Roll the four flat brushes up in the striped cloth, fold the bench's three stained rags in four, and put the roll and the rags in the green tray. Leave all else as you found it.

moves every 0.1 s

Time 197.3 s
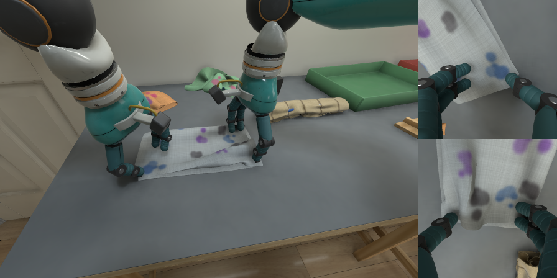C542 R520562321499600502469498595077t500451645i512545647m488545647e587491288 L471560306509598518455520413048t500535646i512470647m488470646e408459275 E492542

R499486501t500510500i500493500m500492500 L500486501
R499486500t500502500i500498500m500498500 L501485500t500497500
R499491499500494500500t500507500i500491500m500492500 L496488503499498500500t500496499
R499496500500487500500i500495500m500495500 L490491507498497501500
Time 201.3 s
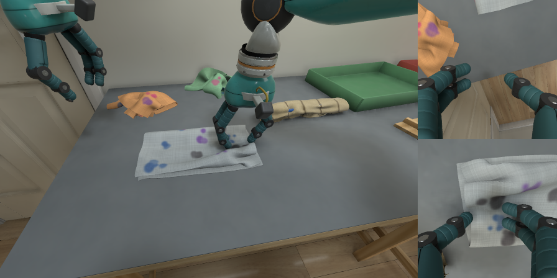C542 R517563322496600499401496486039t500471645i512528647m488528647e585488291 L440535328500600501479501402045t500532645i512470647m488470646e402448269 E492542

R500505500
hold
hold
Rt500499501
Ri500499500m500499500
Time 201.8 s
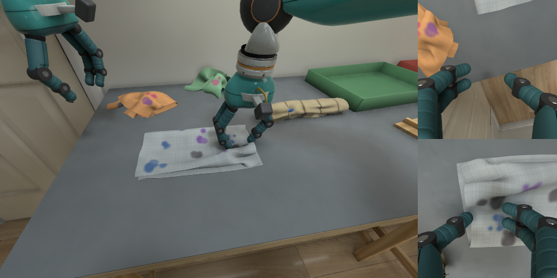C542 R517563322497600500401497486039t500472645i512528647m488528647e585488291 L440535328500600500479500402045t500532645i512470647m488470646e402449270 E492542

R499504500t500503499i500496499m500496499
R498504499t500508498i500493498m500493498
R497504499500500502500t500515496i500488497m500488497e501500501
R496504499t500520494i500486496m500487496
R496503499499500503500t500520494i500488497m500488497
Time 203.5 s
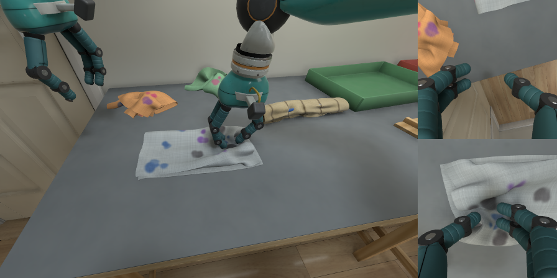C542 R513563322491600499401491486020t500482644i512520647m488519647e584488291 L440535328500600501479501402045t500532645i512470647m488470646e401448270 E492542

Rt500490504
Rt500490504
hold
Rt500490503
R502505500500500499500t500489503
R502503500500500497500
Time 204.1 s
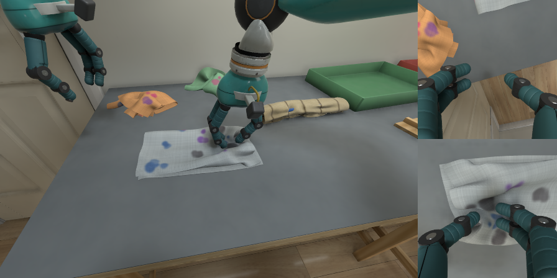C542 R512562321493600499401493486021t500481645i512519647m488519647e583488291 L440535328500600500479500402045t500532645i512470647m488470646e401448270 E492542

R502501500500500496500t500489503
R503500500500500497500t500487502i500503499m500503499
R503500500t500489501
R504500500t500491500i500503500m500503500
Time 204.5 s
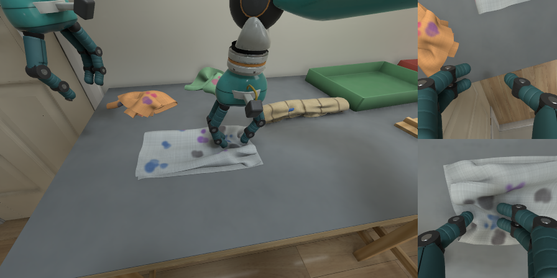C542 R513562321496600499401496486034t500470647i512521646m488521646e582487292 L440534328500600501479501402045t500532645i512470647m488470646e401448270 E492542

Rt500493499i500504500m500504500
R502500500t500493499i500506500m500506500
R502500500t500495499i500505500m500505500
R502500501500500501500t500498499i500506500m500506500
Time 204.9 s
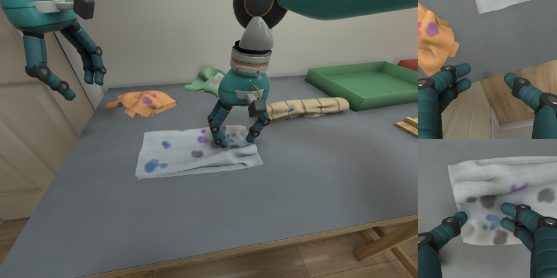C542 R514562321496600499401496486046t500463646i512526646m488526646e583487292 L440534328500600501479501402045t500532645i512470647m488470646e401448269 E492542

R502500501t500504499
R502500500t500505499
R501501500499500501500t500505500
R501503500499500502500
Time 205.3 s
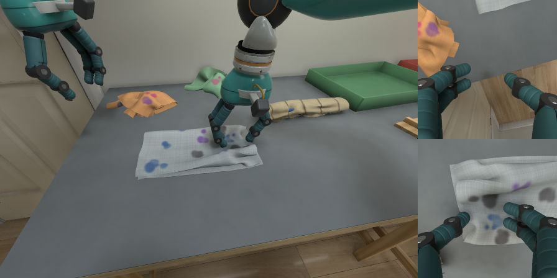C542 R515562322494600499401494486045t500468645i512530646m488530646e584487291 L440534328500600501479501402045t500532645i512470647m488470646e401448269 E492542

R501504500500500503500
R501504500500500503500
R501504500
hold
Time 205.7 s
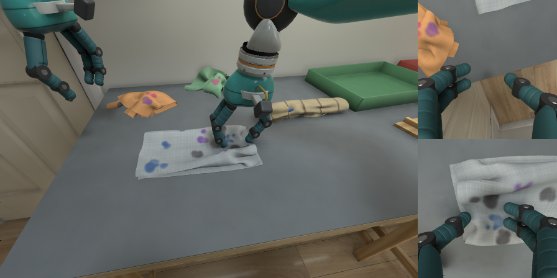C542 R515562322492600499401491486043t500469645i512530646m488530646e586487291 L440535328500600501479501402045t500532645i512470647m488470646e401448270 E492542

hold
hold
R499504499
R498504499t500504499i500497499m500497499
Rt500502500i500498500m500498500
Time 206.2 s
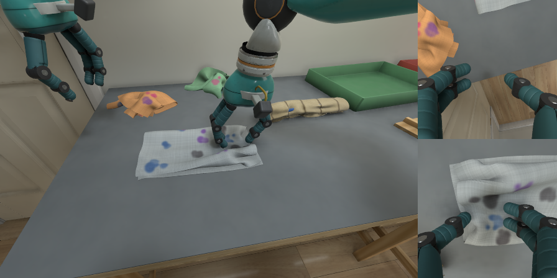C542 R515562322492600499401492486043t500469645i512529646m488529646e585487291 L440535328500600501479501402045t500532645i512470647m488470646e401448270 E492542

R498504499499500502500t500506499i500496500m500496500
R497504499t500499501i500498501m500498501
R496504499t500505500i500497500m500498500
Rt500512497i500493498m500493498
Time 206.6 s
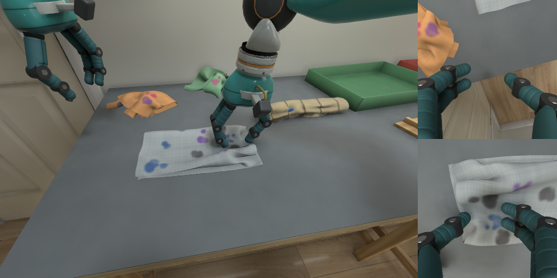C542 R515562322491600499401491487041t500468645i512526647m488526647e585488291 L440535328500600501479501402045t500532645i512470647m488470646e401448270 E492542

Rt500505499i500497499m500497499
R497504499500499502500t500513497i500492498m500492498
Rt500503500i500499500m500499500
R497503499t500511498i500493499m500493499
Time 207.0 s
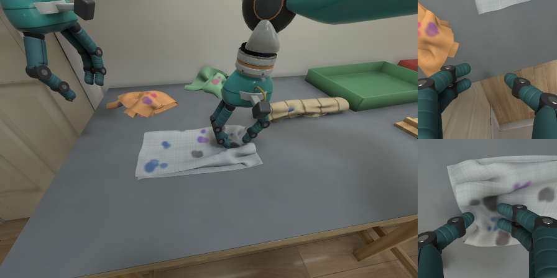C542 R514563322491600499401491486029t500474644i512520645m488520645e585488291 L440535328500600501479501402045t500532645i512470647m488470646e401448270 E492542

Rt500501501i500500501m500500501
Rt500506499i500497500m500497500
Rt500510498i500494499m500494499
Rt500507498i500496499m500496499
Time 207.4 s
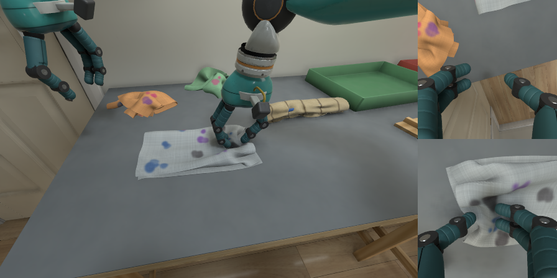C542 R514563322491600499401491486023t500477644i512517645m488517645e585488291 L440535328500600501479501402045t500532645i512470647m488470646e401448270 E492542

Rt500504500i500498500m500498500
Rt500499501
Rt500497502i500501501m500501501
Ri500501501m500501501
Rm500501501
R500502500t500497501i500502501m500502501
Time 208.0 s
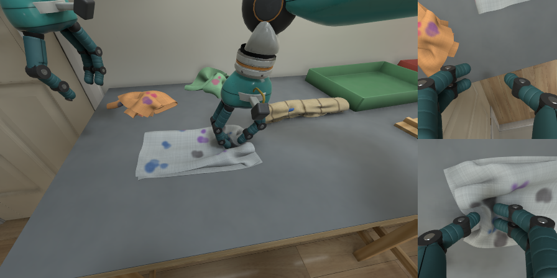C542 R514563321490599499402490486018t500481644i512516646m488516646e585488290 L440535328500600501479501402045t500532645i512470647m488470646e401448270 E492542

R499502500499500501500t500496502i500504501m500504501
R498502500t500495502i500506501m500506501
R498502499500500501500t500497502i500504501m500504501
R498503499500500501500i500502500
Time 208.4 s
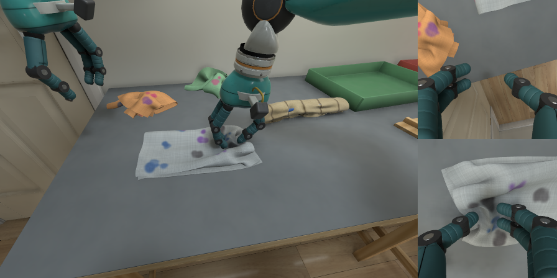C542 R513563321489599499402489486025t500479645i512521647m488521647e585488291 L440535328500600501479501402045t500532645i512470647m488470646e401448270 E492542

Rt500498501
R498504499499500502500t500503500i500496499m500496499
R497504499t500507498i500493498m500493498
R497504499t500515495i500488496m500488496
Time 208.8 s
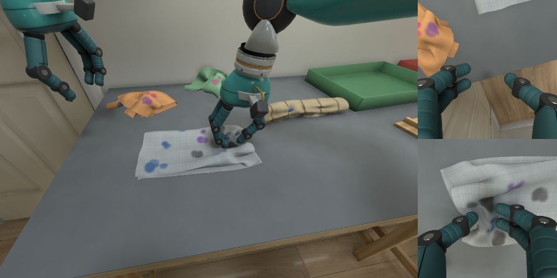C542 R513563321488599498402487486019t500480645i512517645m488517646e585488290 L440535328500600501479501402045t500532645i512470647m488470646e401448270 E492542

R496504499500500502500t500520492i500486495m500486495
R496503500t500517493i500488496m500488496
R498501500500500501500t500507498i500493499m500493499
Rt500502500i500497500m500498500
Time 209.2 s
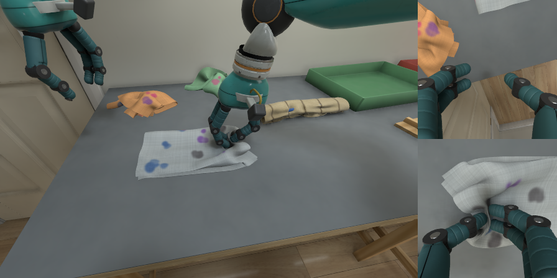C542 R511563321486599498402486486001t500491641i512509644m488509644e585489290 L440534328500600501479501402045t500532645i512470647m488470646e401448270 E492542

Rt500499502i500499501m500500501
Rt500499502i500500501m500501501
Rt500498501i500501501m500502501
Rt500498501i500502501m500502501
Rt500502500i500498500m500498500
Rt500509497i500492498m500492498
Rt500515493i500487495m500487495
Rt500515493i500487495
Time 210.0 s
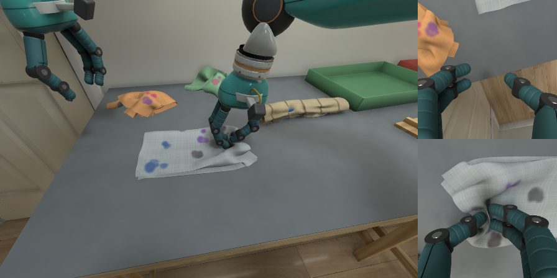C542 R511563321485599498402485486000t500491643i512509645m488508645e585489290 L440535328500600501479501402045t500532645i512470647m488470646e401448270 E492542

Rt500515492i500487494m500488494
Rm500488495
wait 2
R499498499
R498494499500500498500
R497491499
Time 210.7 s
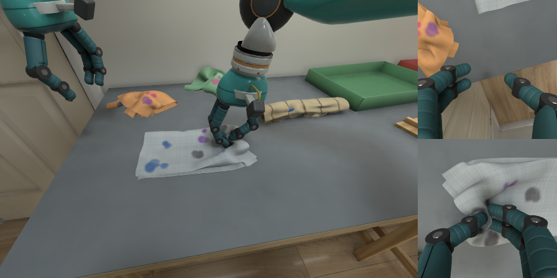C542 R511561321487599498402487486000t500492643i512508645m488508645e585489290 L440535328500600501479501402045t500532645i512470647m488470646e401448270 E492542

R497490500500500498500
R497490500500500498500
R497491499500500498500
R495492499501500497500
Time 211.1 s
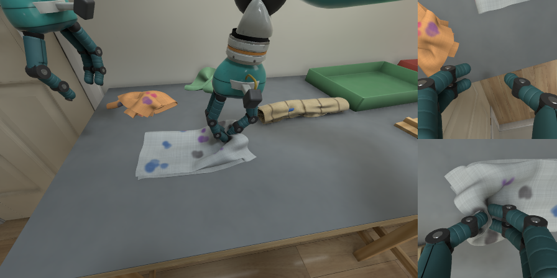C542 R509557321490599498402490486000t500492643i512508645m488508645e583486292 L440535328500600501479501402045t500532645i512470647m488470646e401448269 E492542

R493492499501500497500
R493493499500500496500
R494493499500500496500
R493492498500500497500
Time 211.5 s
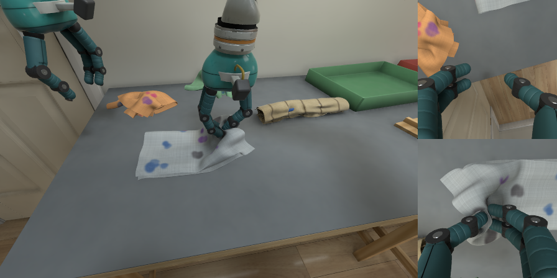C542 R506554320495600499401495486000t500492643i512508645m488508645e579484294 L440535328500600501479501402045t500532645i512470647m488470646e401448269 E492542

R493493498501500497500
R493493499501500496500
R492493499500500496500
R491494499500500496500
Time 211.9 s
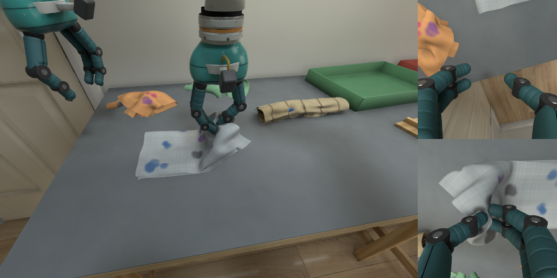C542 R503551320501600500401501486000t500492643i512508645m488508645e574482295 L440535328500600501479501402045t500532645i512470647m488470646e401448269 E492542

R490496498501500495500
R490497498501500494500
R489497498501500494500
R489497498501500494500
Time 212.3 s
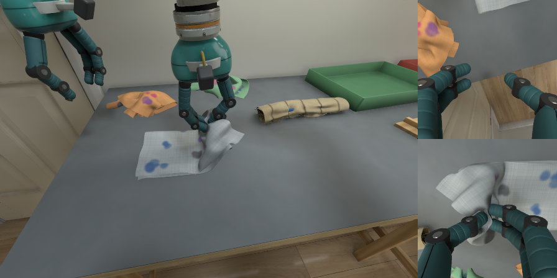C542 R499549319509600501401509486000t500492643i512508645m488508645e565480296 L440535328500600501479501402045t500532645i512470647m488470646e401448269 E492542

R489497498501500494500
R489497498501500495500
R490497498501500495500e480493500
R493498499
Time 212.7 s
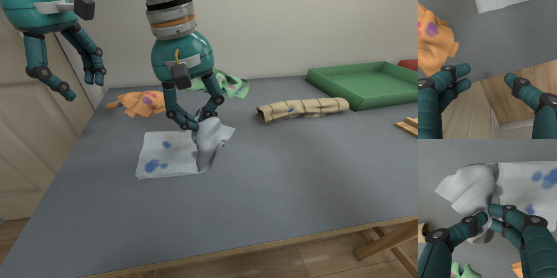C542 R494548318517599503402517486000t500492643i512508645m488508645e556479297 L440535328500600501479501402045t500532645i512470647m488470646e401448269 E492542

hold
hold
hold
hold
hold
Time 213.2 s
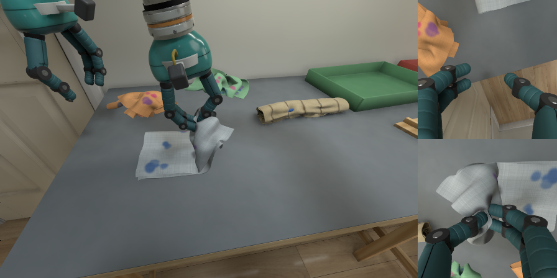C542 R494548318517599502402517486000t500492643i512508645m488508645e555478297 L440535328500600501479501402045t500532645i512470647m488470646e402448269 E492542

L500499500
R500499500 L500498500
Re501502504 L500498500e497499502
R500498500e502505508 L500499500e494501503
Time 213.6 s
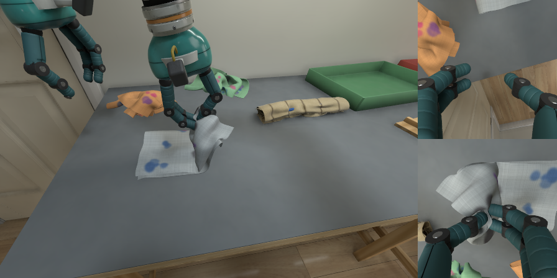C542 R494547318517599502402517486000t500492643i512508645m488508645e556477297 L440533328500600501479501402045t500532645i512470647m488470646e401447270 E492542

Re503508512 Le491504505
Re504508513 L500496502e490503504
Re504511514 Le489505504
Re503513515 Le489507504
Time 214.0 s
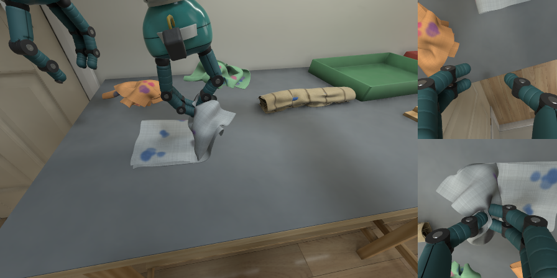C542 R494538318517599502402517486000t500492643i512508645m488508645e557473303 L440525328500600500479501402045t500532645i512470647m488470646e397441272 E492542

Re503515515 Le489510503
Re502515514 L500497500e489512502
Re501515513 Le491514502
R501499500e500516512 Le492515501
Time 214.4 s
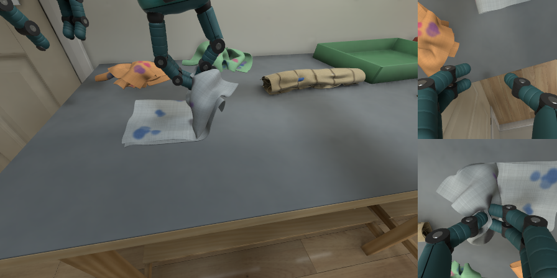C542 R494526320517599502402517486000t500492643i512508645m488508645e559468310 L439513330500600501479501402045t500532645i512470647m488470646e392434274 E492542

R501500500500500499500e499517510 L500499500e493516501
Re498515509 L500500500e495515501
Re498514508 L500500500e496515501
R500500500e498514507 Le496515501
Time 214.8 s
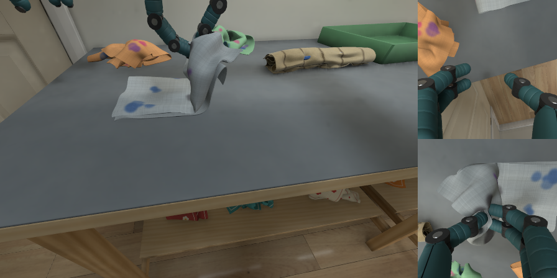C542 R494515321517598502403517486000t500492643i512508645m488508645e558464316 L439501331500600501479501402045t500532645i512470647m488470646e389430276 E492542

R500500500e498512505 L500500500e497514501
R500501500e498510504 Le498512501
Re499509503 L500501500e499510501
Re499507503 L500502500499500500500e500508501
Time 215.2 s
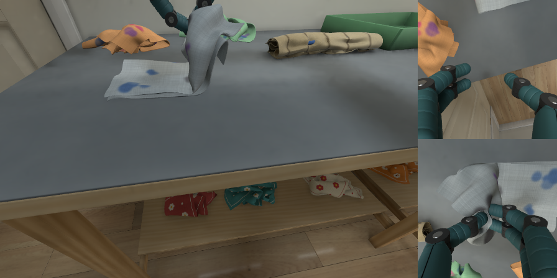C542 R494508322517599502403517486000t500492643i512508645m488508645e558462318 L439495332500600501479501402045t500532645i512470647m488470646e388429277 E492542

R500501500 Le500505500
hold
hold
hold
